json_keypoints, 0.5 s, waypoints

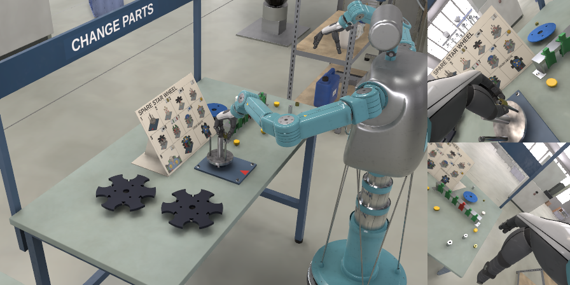R 396 -298 346, 0 0 -100, 100 0 0, 96, tips 15 -12 123, 21 106 124, 4 106 125. L 588 293 135, 0 0 -100, -100 -1 0, 12, tips 15 -32 125, 21 -59 125, 4 -59 125. Base. Camera -368 2009 1348, 43 -73 -54, -86 -51 1
{"right": {"points": [395.8, -298.1, 466.2, 338.2, -298.3, 345.9, 454.2, -298.1, 346.4], "thumb": [15.0, -12.0, 123.1], "index": [21.2, 105.6, 124.3], "middle": [4.0, 106.3, 125.3]}, "left": {"points": [588.2, 293.3, 254.7, 571.8, 292.7, 134.7, 603.9, 293.1, 134.6], "thumb": [14.6, -32.0, 124.6], "index": [20.9, -58.9, 125.0], "middle": [4.0, -59.3, 125.0]}, "base": [0.0, 0.0, 0.000]}

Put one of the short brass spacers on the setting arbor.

{"right": {"points": [395.5, -298.0, 466.3, 338.0, -298.2, 346.1, 454.0, -298.0, 346.5]}, "left": {"points": [587.7, 293.4, 192.5, 577.4, 292.9, 72.5, 597.4, 293.1, 72.5], "thumb": [16.4, -41.2, 121.6], "index": [20.9, -52.0, 123.0], "middle": [4.2, -56.2, 123.7]}}
